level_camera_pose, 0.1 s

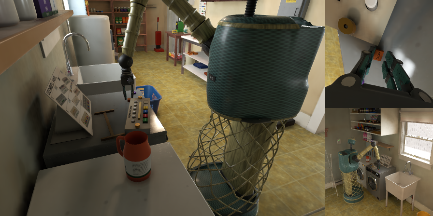R -222 534 1166, 0 100 1, -99 0 -16, 30. Base. Camera 573, 0 47 88, 100 -1 0
R445633541500600501401500484030 B500500500

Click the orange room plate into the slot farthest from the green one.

R445636541500600501401500483030
